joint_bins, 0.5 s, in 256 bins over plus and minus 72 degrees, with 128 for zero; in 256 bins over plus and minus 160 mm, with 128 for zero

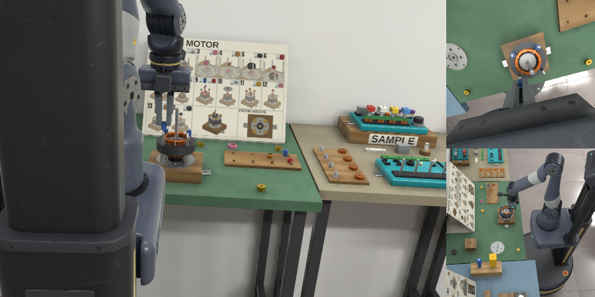R joints 21 14 124 0 42 -19, 305 -93 144, 0 0 -100, -4 -100 0, 11. Torso joints 521. Base. Camera -681 -148 491, 92 -8 -38, -6 -100 7

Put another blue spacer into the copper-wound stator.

128 135 130 128 119 128 0 128 128 128 128
